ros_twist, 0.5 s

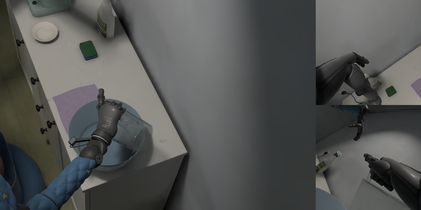R 551 -250 247, 67 49 -56, 34 47 82, 0, tips 69 94 79, 25 42 59, 6 45 57, -14 42 49. L 563 121 447, 0 0 -100, -100 0 0, 96, tips 17 13 122, 29 -106 123, 6 -107 125, -18 -107 121. Camera 187 -981 1592, 31 43 -85, 90 -41 12

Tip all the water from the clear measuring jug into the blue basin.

right_twist: {linear: {x: 0.002, y: -0.001, z: 0.003}, angular: {x: 0.01, y: 0.02, z: 0.02}}
right_gripper: {position: 0.000}
right_thumb: {thumb_x: 0.000, thumb_y: 0.000, thumb_z: 0.000}
right_index: {index_x: 0.000, index_y: 0.000, index_z: 0.000}
right_middle: {middle_x: 0.000, middle_y: 0.000, middle_z: 0.000}
right_ring: {ring_x: 0.000, ring_y: 0.000, ring_z: 0.000}
left_twist: {linear: {x: 0.000, y: 0.000, z: 0.000}, angular: {x: 0.00, y: 0.00, z: 0.00}}
left_gripper: {position: 0.096}
left_thumb: {thumb_x: 0.000, thumb_y: 0.000, thumb_z: 0.000}
left_index: {index_x: 0.000, index_y: 0.000, index_z: 0.000}
left_middle: {middle_x: 0.000, middle_y: 0.000, middle_z: 0.000}
left_ring: {ring_x: 0.000, ring_y: 0.000, ring_z: 0.000}
